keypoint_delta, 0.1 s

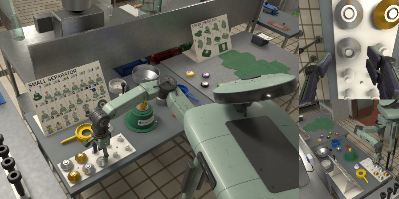R -152 1056 807, 0 100 0, -61 0 79, 66. Base. Camera 1130, 5 65 76, 100 -8 0

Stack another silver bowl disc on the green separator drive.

R500515501501500500501500500 B500500500
